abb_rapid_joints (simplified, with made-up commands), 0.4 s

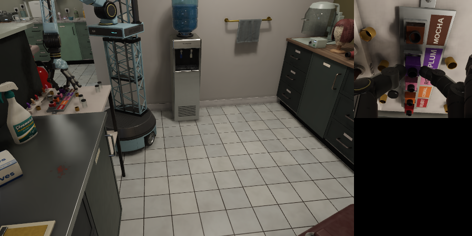R joints 8 53 23 103 -42 21 -77, 758 142 926, 17 10 -98, -52 86 -1, 22, tips 0 -24 175, 30 103 173, 0 21 178, -30 95 176. Torso joints 660. Base. Camera 1719 1396 1486, -78 -37 -50, -41 91 -2
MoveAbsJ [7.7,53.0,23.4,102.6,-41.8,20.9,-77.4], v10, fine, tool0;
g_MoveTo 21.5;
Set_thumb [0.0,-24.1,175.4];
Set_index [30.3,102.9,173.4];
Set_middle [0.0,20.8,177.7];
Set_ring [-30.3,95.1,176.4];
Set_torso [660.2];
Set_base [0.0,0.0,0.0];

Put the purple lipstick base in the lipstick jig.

MoveAbsJ [7.2,53.5,22.8,102.5,-42.1,20.4,-77.1], v20, fine, tool0;
g_MoveTo 6.2;
Set_thumb [0.0,-15.1,172.5];
Set_index [30.3,108.0,169.9];
Set_middle [0.0,7.3,173.2];
Set_ring [-30.3,94.9,176.6];
